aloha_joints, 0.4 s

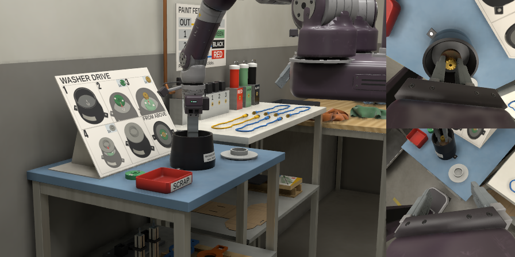R joints 67 17 32 127 65 42 6, 260 -311 226, 47 45 -76, 68 -73 -1, 94. L joints -34 69 3 72 0 36 -118, 477 -87 85, 0 0 -100, 47 -88 0, 26. Torso joints 862. Camera -158 1285 386, 41 -89 -18, -91 -42 0
[-0.585, 1.200, 0.058, 1.255, -0.008, 0.624, -2.064, 0.28, 1.173, 0.296, 0.564, 2.220, 1.138, 0.736, 0.102, 1.00, 0.862]

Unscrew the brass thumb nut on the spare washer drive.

[-0.586, 1.191, 0.076, 1.245, -0.004, 0.624, -1.151, 0.00, 1.174, 0.296, 0.564, 2.220, 1.137, 0.736, 0.102, 1.00, 0.862]
